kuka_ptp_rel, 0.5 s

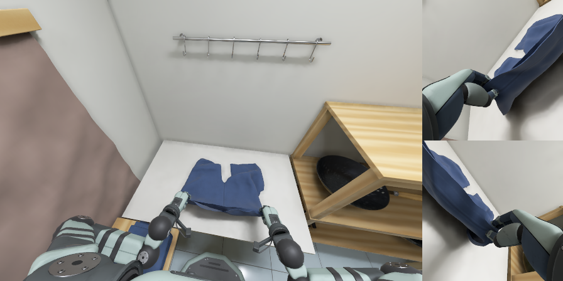R joints 38 54 65 138 -84 55 -163, 353 -181 126, 26 1 -96, 96 10 26, 0, tips 15 42 101, 20 53 107, 5 51 106, -10 43 103. L joints 28 51 79 138 -83 55 -170, 359 160 134, 28 -4 -96, -96 10 -28, 0, tips 14 -44 99, 20 -51 105, 5 -48 105, -10 -43 102. Torso joints 796. Base. Head 9 46. Camera 133 12 791, 69 10 -72, 15 -99 0

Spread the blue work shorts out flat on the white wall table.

R: PTP_REL {A1 -13.28, A2 0.04, A3 6.05, A4 -4.96, A5 4.09, A6 -7.44, A7 2.55}
L: PTP_REL {A1 -13.23, A2 -0.27, A3 6.49, A4 -4.68, A5 5.85, A6 -7.27, A7 3.20}
